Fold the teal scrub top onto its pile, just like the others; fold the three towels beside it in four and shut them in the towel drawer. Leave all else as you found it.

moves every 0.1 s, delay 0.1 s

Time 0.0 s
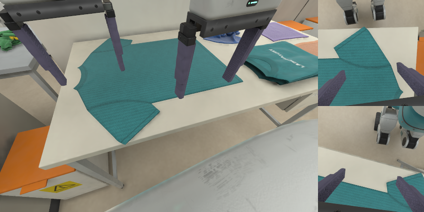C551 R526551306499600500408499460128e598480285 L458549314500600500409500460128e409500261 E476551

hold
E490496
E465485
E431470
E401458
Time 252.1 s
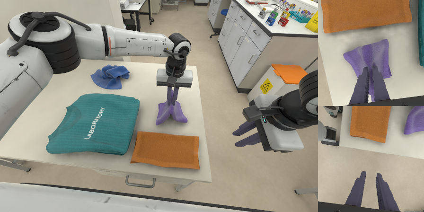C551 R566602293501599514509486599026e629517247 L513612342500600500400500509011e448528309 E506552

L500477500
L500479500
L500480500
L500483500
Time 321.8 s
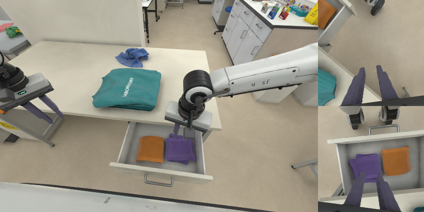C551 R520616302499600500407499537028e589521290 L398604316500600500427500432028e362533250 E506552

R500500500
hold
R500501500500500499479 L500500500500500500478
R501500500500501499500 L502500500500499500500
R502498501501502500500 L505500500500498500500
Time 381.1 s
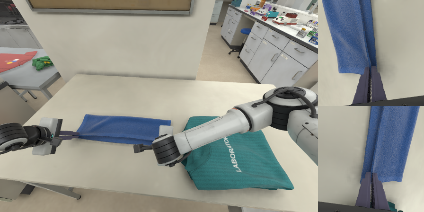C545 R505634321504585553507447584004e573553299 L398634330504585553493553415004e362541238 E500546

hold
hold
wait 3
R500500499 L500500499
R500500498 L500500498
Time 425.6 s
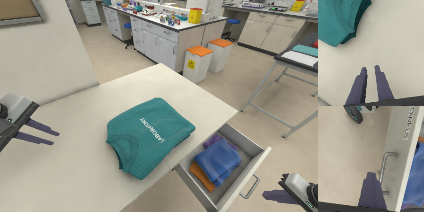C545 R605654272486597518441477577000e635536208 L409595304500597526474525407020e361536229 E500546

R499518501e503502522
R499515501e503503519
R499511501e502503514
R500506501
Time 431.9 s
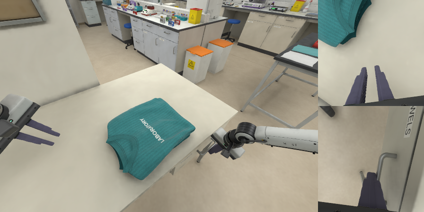C545 R568663322487598517441478578000e621553268 L409596304500597526474525407020e361536229 E500546

hold
hold
hold
R500498501
R504497496
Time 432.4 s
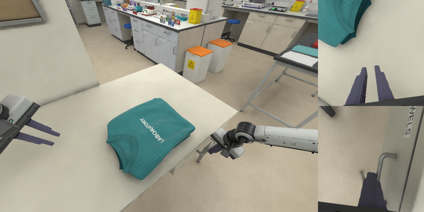C545 R568663322487598517441479578000e621553269 L409596304500597526474525407020e360536229 E500546

R509495489
R514495481
R516496479
R516496480
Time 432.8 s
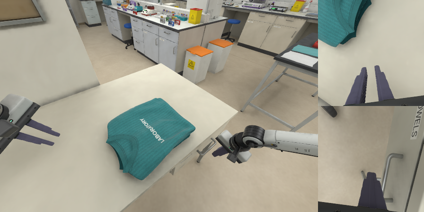C545 R573661315486597518441477577000e626550261 L409596304500597526474525407020e360536229 E500546

R512497484
R508498489
R504499494
hold
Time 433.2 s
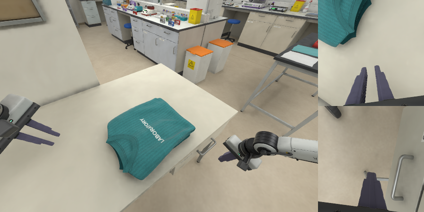C545 R577660310486597518441477577000e629549256 L409596304500597526474525407020e361536229 E500546

hold
hold
R502497498500500500540 L500500500500500500540
R504493496500499500540 L500500500500500500540
R507487493500498500540 L500500500500500500540
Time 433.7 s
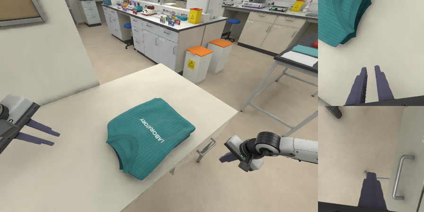C546 R578659309486597518441477577000e629549255 L409596304500597526474525407020e361536229 E500546

R510483491500497499540 L500500500500500500540
R512479489500497499540 L500500500500500500540
R512477488500497499540 L500500500500500500522
R511477489500496499540
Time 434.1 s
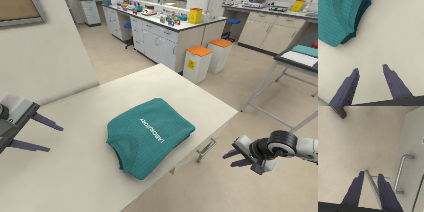C545 R582651305486598518437478575044e633545247 L409596304500597526474525407060e361536229 E500546

R510477491499496499528
R511475494500496498500
R511472496500495497500
R512469498501493496500
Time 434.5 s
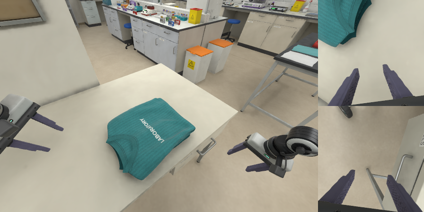C546 R587640302488598517432479571080e635541237 L409596304500597526474525407060e361536229 E500546

R514466500501492496500
R515465500501492495500
R515466501501492495500
R513469502501492496500
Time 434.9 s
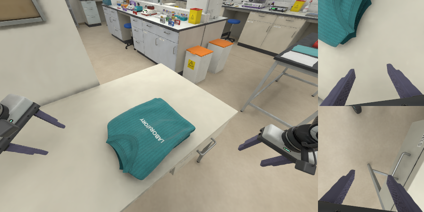C545 R593625302492598518423483561080e636539229 L409596304500597526474525407080e361536229 E500546

R512474502501493496500
R509481501501495497500
R505487501501497498500
R503494501
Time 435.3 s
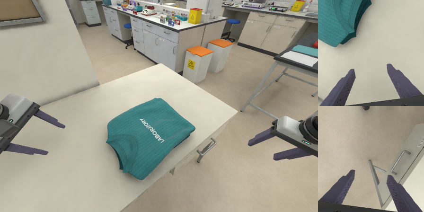C545 R597614302495598519417486554080e636538224 L409596304500597526474525407080e361536229 E500546

hold
hold
hold
hold
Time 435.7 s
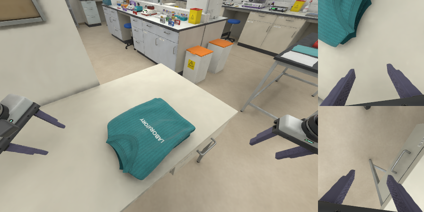C545 R598613302496598519416486553080e636538224 L409596304500597526474525407080e361536229 E500546

hold
hold
hold
hold
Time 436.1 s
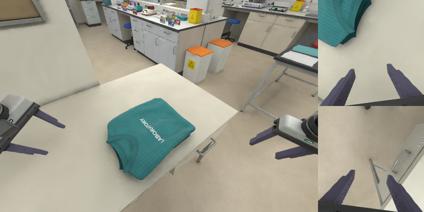C545 R598613302496598519416486553080e636538224 L409596304500597526474525407080e361536229 E500546

hold
hold
hold
hold
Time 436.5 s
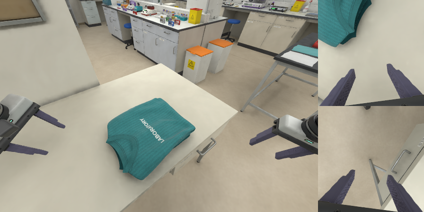C545 R598613302496598519416486553080e636538224 L409596304500597526474525407080e361536229 E500546

done
